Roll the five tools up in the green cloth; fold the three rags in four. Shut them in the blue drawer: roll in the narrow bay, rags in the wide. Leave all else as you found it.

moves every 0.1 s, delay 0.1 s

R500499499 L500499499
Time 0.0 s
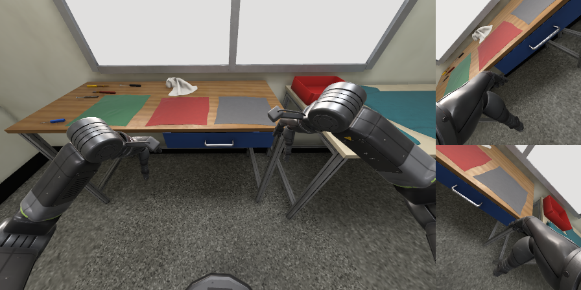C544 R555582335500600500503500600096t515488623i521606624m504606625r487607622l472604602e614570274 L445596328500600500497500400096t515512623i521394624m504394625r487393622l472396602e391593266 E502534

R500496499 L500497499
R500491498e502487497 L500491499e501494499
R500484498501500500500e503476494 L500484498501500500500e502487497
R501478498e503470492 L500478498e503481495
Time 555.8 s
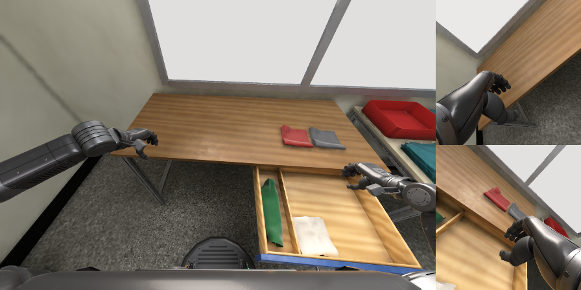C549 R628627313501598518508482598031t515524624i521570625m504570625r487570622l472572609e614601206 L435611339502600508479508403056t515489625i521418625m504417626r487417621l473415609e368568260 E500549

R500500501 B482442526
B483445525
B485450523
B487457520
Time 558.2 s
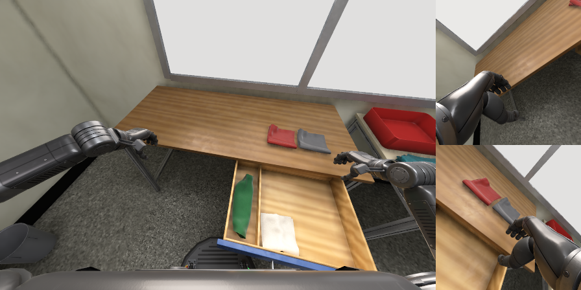C549 R628627327501599511511489599054t515512624i521581625m504581625r487582622l472584610e623598220 L434611339502600508479508403056t515489625i521418625m504417626r487417621l473415609e370568257 E500549

R500499530496503500500
R500499531497502500500
R499499531497502500500
R499499530496503501500
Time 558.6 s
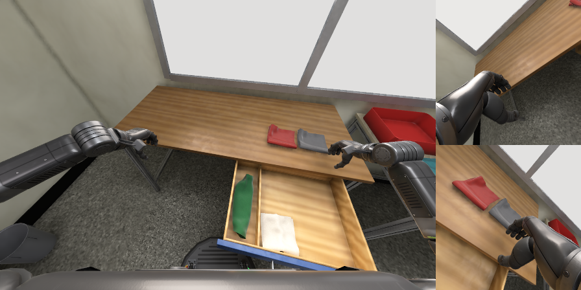C549 R628627340500600505515495599054t515512624i521581625m504581625r487582622l472584610e627595235 L434611339502600508479508403056t515489625i521418625m504417626r487417621l473415609e370568257 E500549

R499498530496503501500
R499499531497502500500
R500502530497502500500
R501506529497502500500
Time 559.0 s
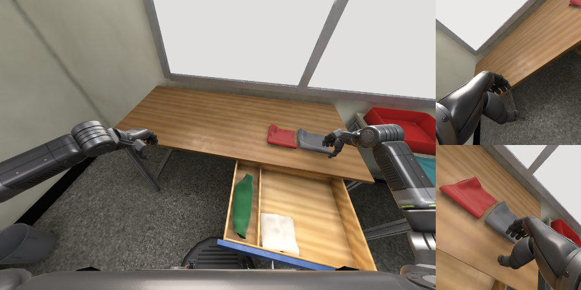C549 R628627353500600499519501598054t515512624i521581625m504581625r487582622l472584610e624595251 L434611339502600508479508403056t515489625i521418625m504417626r487417621l473415609e370568257 E500549

R500511528497502500500
R500515525497501500500
R501519522497501500500
R501520518498501501500
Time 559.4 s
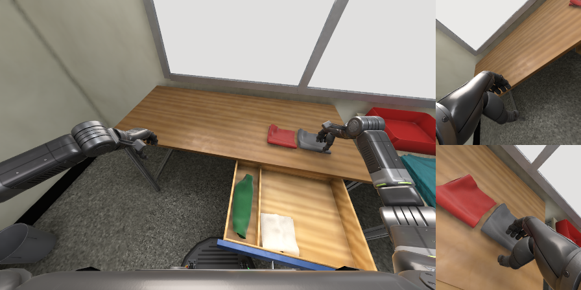C549 R628633364499600493521507598054t515512624i521581625m504581625r487582622l472584610e618595266 L434612339502600508479508403056t515489625i521418625m504417626r487417621l473415609e370568257 E500549

R501520511
R501519505
R500514501
R499510499
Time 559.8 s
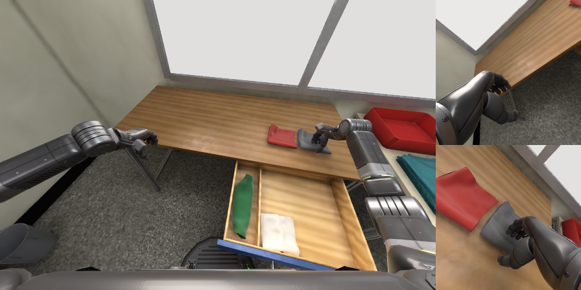C549 R629641368498600491521509597054t515512624i521581625m504581625r487582622l472584610e613596272 L434612339502600508479508403056t515489625i521418625m504417626r487417621l473415609e370568257 E500549

R500505499
hold
R500499499
hold
hold
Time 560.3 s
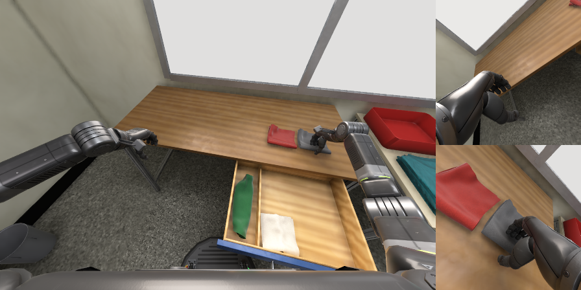C549 R629644368498600492522509597054t515512624i521581625m504581625r487582622l472584610e612597272 L434612339502600508479508403056t515489625i521418625m504417626r487417621l473415609e370568257 E500549

hold
R500498498
R500498497
hold
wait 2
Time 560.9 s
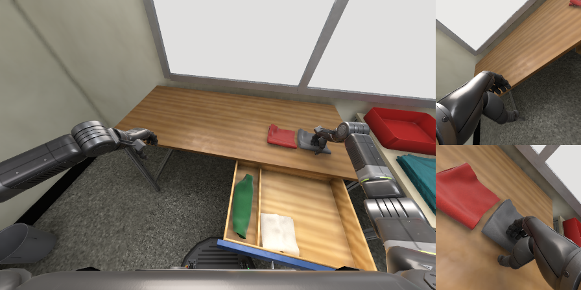C549 R629643368498600492522509597054t515512624i521581625m504581625r487582622l472584610e613597271 L434612339502600508479508403056t515489625i521418625m504417626r487417621l473415609e370568257 E500549

hold
R500500500
hold
R500501499
hold
R500501499
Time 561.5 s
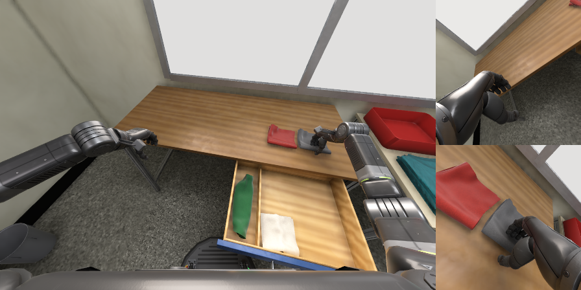C549 R629644368498600492522509597054t515512624i521581625m504581625r487582622l472584610e613597271 L434612339502600508479508403056t515489625i521418625m504417626r487417621l473415609e370568257 E500549

R499501499
R499501499
hold
hold
R500500499
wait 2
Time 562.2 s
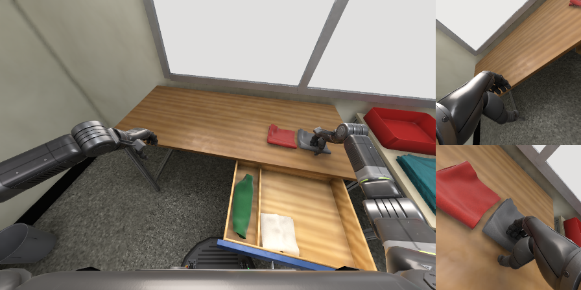C549 R629645368498600492522508597054t515512624i521581625m504581625r487582622l472584610e612597271 L434612339502600508479508403056t515489625i521418625m504417626r487417621l473415609e370568257 E500549

R500500499m501500500
R500501498
R500501496
R499501493m500500501
R499501489
R499501486500500500500i500499501
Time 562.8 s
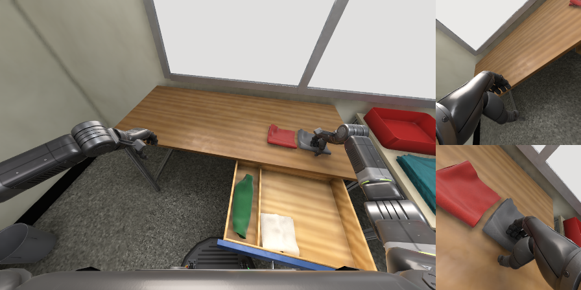C549 R629645366498600492521508597055t515512624i521582625m504582625r487582622l472584610e614598268 L434612339502600508479508403056t515489625i521418625m504417626r487417621l473415609e371568257 E500549

R498501482
R498501480
R498502479500501500500m500499500
R498502479
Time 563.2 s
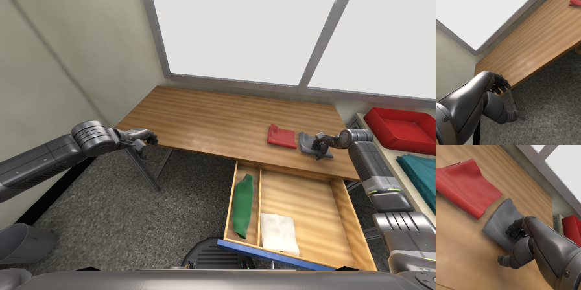C549 R628645360498600493522507597055t515512624i521582626m504582626r487582622l472584610e616599262 L434612339502600508479508403056t515489625i521418625m504417626r487417621l473415609e371568257 E500549

R498501479i500499499
R499502480m500499500
R499502480500500500500i500499499
R499501479
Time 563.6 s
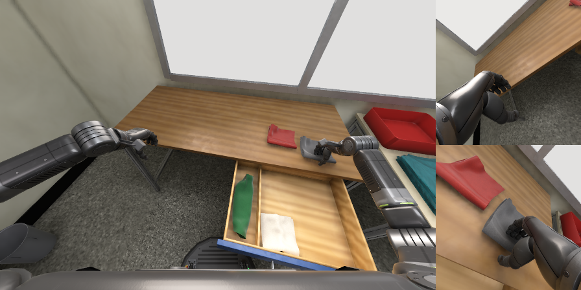C549 R628645352499600494522506597054t515512624i521581625m504582625r487582622l472584610e620600253 L434612339502600508479508403056t515489625i521418625m504417626r487417621l473415609e370568257 E500549

R499501479
R498501480m499499500
R498501480
R499502481501500500500
